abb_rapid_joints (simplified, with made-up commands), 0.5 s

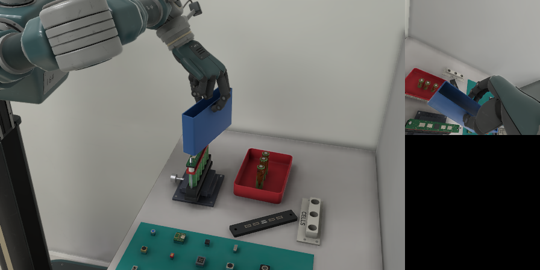R joints 117 27 -103 121 75 -92 113, 473 -10 1066, 1 -1 -100, 94 -34 1, 27, tips 15 26 124, 23 68 125, 6 68 125, -10 42 56, -22 42 51. Torso joints 683. Base. Camera 655 -917 1568, -18 83 -54, 98 21 0
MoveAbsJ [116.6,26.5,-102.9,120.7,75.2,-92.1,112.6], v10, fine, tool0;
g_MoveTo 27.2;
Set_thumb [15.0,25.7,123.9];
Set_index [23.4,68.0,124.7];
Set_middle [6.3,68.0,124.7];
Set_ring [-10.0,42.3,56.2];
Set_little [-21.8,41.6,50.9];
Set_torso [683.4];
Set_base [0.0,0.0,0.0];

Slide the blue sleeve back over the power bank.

MoveAbsJ [114.1,27.3,-102.3,126.8,69.4,-85.1,104.9], v100, fine, tool0;
g_MoveTo 12.6;
Set_thumb [16.2,40.0,120.0];
Set_index [22.6,60.8,122.8];
Set_middle [6.1,60.8,122.4];
Set_ring [-10.5,41.8,56.8];
Set_little [-21.1,40.8,51.5];
Set_base [0.1,0.1,0.0];
